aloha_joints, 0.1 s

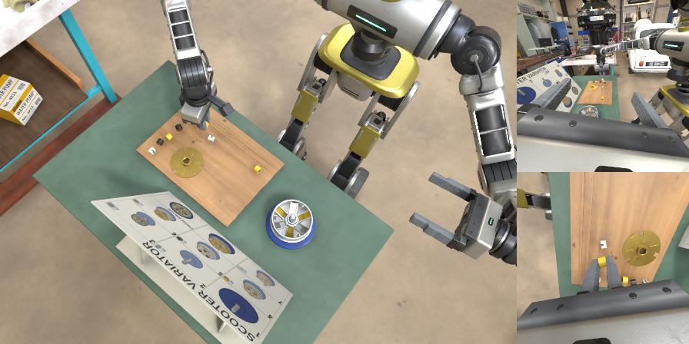R joints 76 58 -81 108 -97 89 -56, 423 -253 82, -1 3 -100, 97 26 0, 14. L joints 29 44 13 90 -49 101 -70, 402 283 307, 1 -100 -7, -96 1 -30, 110. Torso joints 411. Base. Camera 794 141 1002, -34 -20 -92, -56 83 3
[0.510, 0.766, 0.220, 1.572, -0.853, 1.766, -1.217, 1.00, 1.323, 1.011, -1.406, 1.877, -1.684, 1.546, -0.979, 0.12, 0.411, 0.000, 0.000, 0.000]

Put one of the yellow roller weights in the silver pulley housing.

[0.509, 0.766, 0.221, 1.572, -0.853, 1.766, -1.217, 1.00, 1.340, 0.913, -1.382, 1.842, -1.660, 1.567, -0.780, 0.11, 0.411, 0.000, 0.000, 0.000]
